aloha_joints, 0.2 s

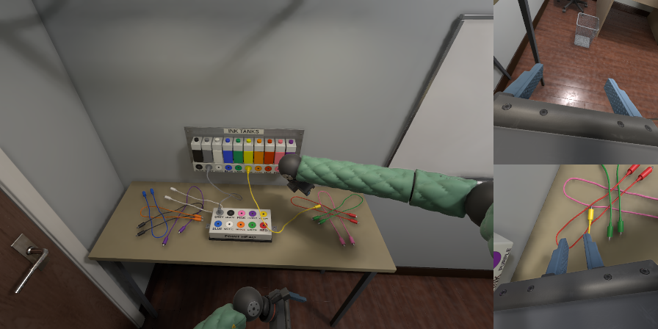R joints 67 36 -91 97 42 -91 118, 815 -202 968, 30 -39 -87, -79 -61 0, 26. L joints -3 18 -47 109 -124 51 -57, 403 -169 812, 0 -86 -50, -100 0 0, 100. Torso joints 904. Base. Camera 146 2 1672, 76 3 -65, 4 -100 0
[-0.056, 0.322, -0.820, 1.898, -2.159, 0.883, -0.996, 0.91, 1.164, 0.637, -1.586, 1.688, 0.738, -1.587, 2.053, 0.23, 0.904, 0.000, 0.000, 0.000]

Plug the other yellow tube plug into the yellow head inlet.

[-0.056, 0.323, -0.820, 1.898, -2.158, 0.883, -0.997, 0.91, 1.120, 0.656, -1.549, 1.647, 0.758, -1.607, 2.141, 0.23, 0.904, 0.000, 0.000, 0.000]
